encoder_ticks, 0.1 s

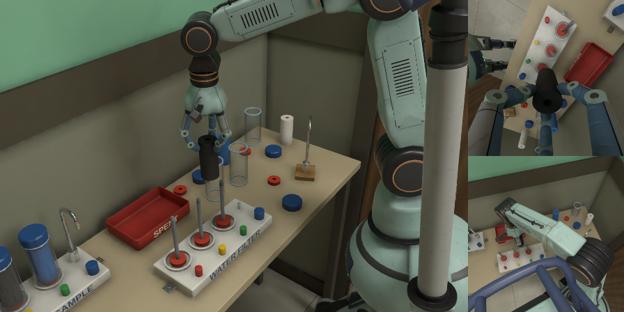R joints -13 1 101 -3 70 35, 396 84 1112, 0 -1 -100, 93 -37 0, 36, tips 0 -24 146, 24 14 146, -22 13 146. Torso joints 243. Base. Camera 66 868 1619, 27 -80 -54, -95 -31 -2
1902,2056,3195,2017,2840,2447,36,0,-24,146,24,14,146,-22,13,146,243,0,0,2048

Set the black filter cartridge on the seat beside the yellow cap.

1850,2093,3168,2013,2830,2500,21,0,-13,141,8,4,139,-7,4,139,243,0,0,2048
